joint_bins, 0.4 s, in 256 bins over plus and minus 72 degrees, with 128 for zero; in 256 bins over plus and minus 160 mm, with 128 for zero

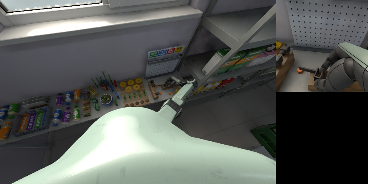R joints 53 40 44 46 -79 -44, 592 -382 881, 5 50 -87, 99 -11 0, 8, tips 20 38 149, 21 75 150, 8 54 76, -13 52 68. Torso joints 716. Base. Camera 96 -9 1679, 50 -7 -87, -14 -99 0

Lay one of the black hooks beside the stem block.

128 128 128 128 128 128 20 127 121 130 127 134 129 128 128 128 128 128 128 128 128 128 128
